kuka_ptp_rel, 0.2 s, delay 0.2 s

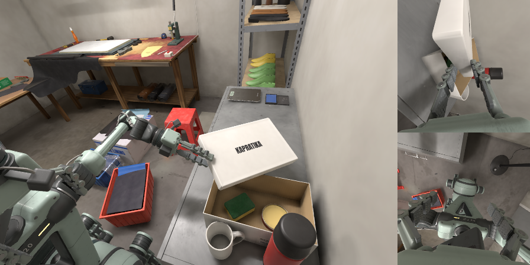R joints 156 10 -100 80 -26 104 -108, 329 50 337, 0 0 -100, 0 -100 0, 116. L joints 106 95 -75 133 68 -65 128, 525 378 197, 89 3 -45, 45 -9 89, 35. Torso joints 256. Camera 679 2 665, -30 70 -65, 95 30 -12

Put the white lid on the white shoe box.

R: PTP_REL {A1 -0.06, A2 0.03, A3 -0.03, A4 0.21, A5 -0.03, A6 -0.18, A7 0.04}
L: PTP_REL {A1 3.72, A2 3.89, A3 -4.79, A4 0.63, A5 -0.45, A6 5.91, A7 -0.40}
L: GRIP(25.6)
SET_torso({t1 1.2})
